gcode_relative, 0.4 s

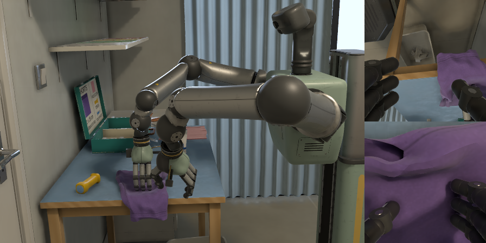R 590 -72 801, 0 1 -100, -2 100 1, 59, tips 0 -39 145, 23 37 146, 0 37 147, -23 37 146. L 472 187 896, 0 -47 -88, 98 -16 9, 62, tips 0 41 145, 23 -39 147, 0 -39 147, -23 -39 147. Base. Camera 439 1238 1352, 0 -97 -24, -100 0 -3

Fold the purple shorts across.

T1 G91 G1 X0.4 Y-8.1 Z0.3
T2 G91 G1 X12.7 Y3.2 Z-12.8 A-7.7 B-7.7 C-10.1 S65.5
T2 M100 (thumb) 0.0 1.2 0.0
T2 M100 (index) 0.0 -1.0 0.0
T2 M100 (middle) 0.0 -1.5 0.0
T2 M100 (ring) 0.0 -1.1 0.0
